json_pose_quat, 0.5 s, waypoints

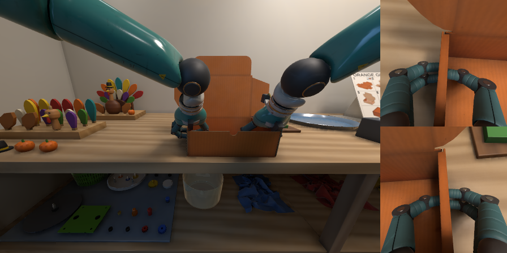R 609 -226 915, 63 -2 -78, -4 -100 0, 4, tips 0 -9 128, 12 12 130, -12 12 130. L 623 2 919, 64 3 -76, 1 -100 -3, 5, tips 0 10 128, 12 -11 130, -12 -11 130. Base. Head 0 17. Camera 199 1 1080, 96 0 -29, 0 -100 0
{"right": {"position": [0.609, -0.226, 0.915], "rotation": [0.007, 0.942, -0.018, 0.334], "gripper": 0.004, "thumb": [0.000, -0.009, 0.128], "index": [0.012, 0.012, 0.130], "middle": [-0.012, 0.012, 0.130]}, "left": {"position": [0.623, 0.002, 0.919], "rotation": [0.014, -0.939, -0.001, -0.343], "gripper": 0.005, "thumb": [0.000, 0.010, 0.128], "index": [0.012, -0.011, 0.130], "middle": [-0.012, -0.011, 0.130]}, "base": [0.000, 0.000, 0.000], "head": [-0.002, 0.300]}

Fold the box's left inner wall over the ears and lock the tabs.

{"right": {"position": [0.611, -0.228, 0.899], "rotation": [0.006, 0.939, -0.017, 0.344], "gripper": 0.000, "thumb": [0.000, 0.000, 0.123], "index": [0.012, 0.004, 0.126], "middle": [-0.012, 0.002, 0.125]}, "left": {"position": [0.623, 0.000, 0.915], "rotation": [0.015, -0.939, -0.001, -0.343], "gripper": 0.007, "thumb": [0.000, 0.012, 0.128], "index": [0.012, -0.012, 0.130], "middle": [-0.012, -0.012, 0.130]}, "base": [0.000, 0.000, 0.001], "head": [0.001, 0.301]}
